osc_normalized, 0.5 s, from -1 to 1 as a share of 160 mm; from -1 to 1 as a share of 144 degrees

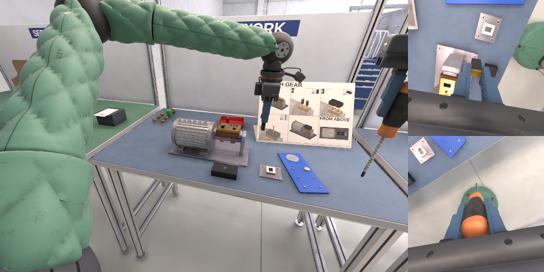R 579 -69 332, 0 0 -100, 4 -100 0, 29. L 715 194 212, 0 0 -100, -94 -33 0, 17. Base. Camera 137 51 449, 72 49 -48, 56 -83 -1

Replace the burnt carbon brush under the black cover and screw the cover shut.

[-0.001, 0.009, 0.001, 0.000, 0.000, 0.000, 1.00, 0.104, 0.641, -0.021, 0.001, 0.000, -0.007, 1.00, 0.000, 0.000, 0.000]
